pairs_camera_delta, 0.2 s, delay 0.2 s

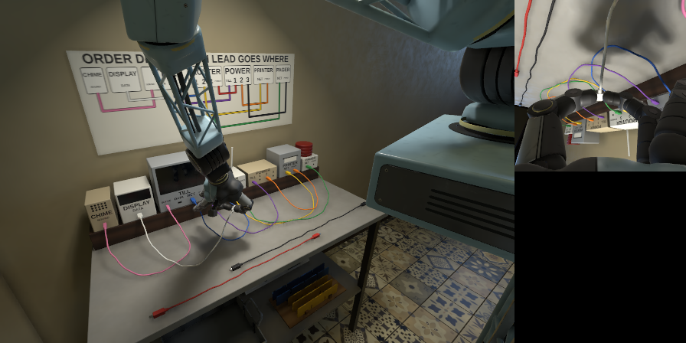R -82 128 801, 15 62 77, -95 -12 28, 8, tips 0 -17 159, 30 125 157, 0 14 161, -30 127 155. Base. Camera 1366, -2 -92 -40

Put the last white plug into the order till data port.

position x=-43 y=+1 z=-1 rotation rx=-0.6 ry=-15.1 rz=-7.1 grip=-8 thumb thumb_x=+0 thumb_y=+19 thumb_z=-13 index index_x=+0 index_y=+3 index_z=-3 middle middle_x=+0 middle_y=-30 middle_z=-21 ring ring_x=+0 ring_y=+0 ring_z=+0 | base forward=+0 left=+0 turn_left=+0.0
